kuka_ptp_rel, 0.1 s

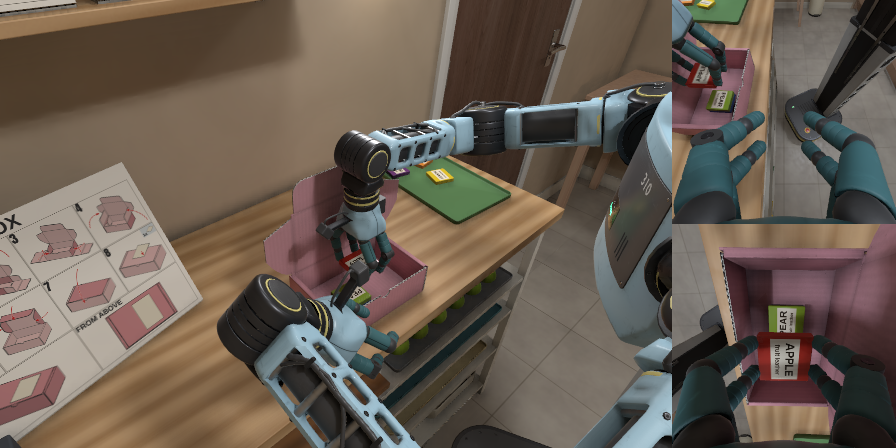R joints 73 7 -72 75 70 -101 92, 492 16 106, -2 -1 -100, 88 -47 -1, 53, tips 19 -33 131, 19 36 131, -19 35 131, -19 -34 131. L joints 39 53 -28 97 110 -105 10, 409 216 165, -33 -63 -70, -89 46 0, 40, tips 19 28 131, 19 -28 131, -19 -28 131, -19 28 131. Torso joints 752. Base. Camera 309 592 659, 30 -73 -61, -93 -38 1

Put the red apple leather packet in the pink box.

R: PTP_REL {A1 -1.16, A2 -0.37, A3 -0.69, A4 -1.18, A5 -0.93, A6 1.50, A7 -0.60}
R: GRIP(38.2)
L: GRIP(39.9)
